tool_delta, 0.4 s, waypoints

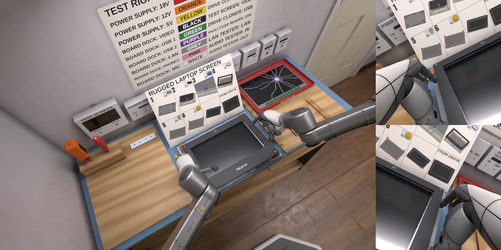R 249 881 499, -16 99 -7, -41 0 91, 70, tips 9 -11 132, 17 105 136, 6 47 80, -11 43 72. L -69 880 331, 14 99 9, 52 0 -85, 69, tips 9 9 132, 16 -105 136, 7 -47 80, -11 -43 71. Base. Camera 1726, -9 85 53, 99 10 0

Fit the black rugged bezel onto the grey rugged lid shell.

R507503505500501499485t500504501i504494501m500500500r500500500 L502498505500501500485t501497501i503504501m499500500r500500500 B500500500
